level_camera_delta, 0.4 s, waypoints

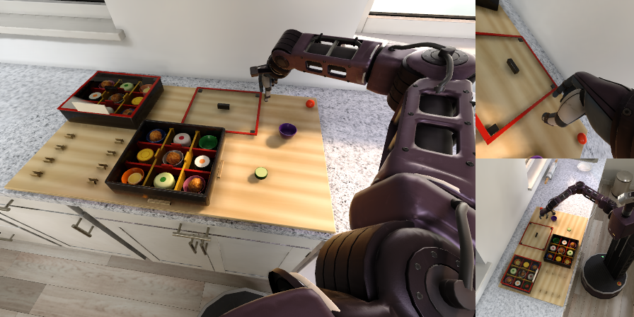R 82 396 572, 0 100 0, -21 0 98, 23, tips 13 15 104, 13 64 105, 5 36 62, -8 33 55, -18 33 50. Base. Camera 1420, 0 79 62, 100 0 0

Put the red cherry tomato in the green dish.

R659504554500510500500t500500500i500500499m500500500r500500500l500500500 B500500500
